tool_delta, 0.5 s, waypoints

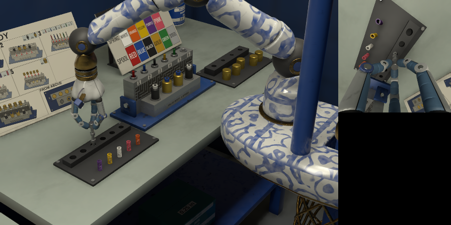R -226 839 1334, 1 100 -1, -79 1 62, 12, tips 0 -15 146, 13 7 146, -11 6 146. Base. Camera 938, 0 52 86, 100 1 0

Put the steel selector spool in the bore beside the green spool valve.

R485499435500500500488t500508496i490494494m510494494 B500500500
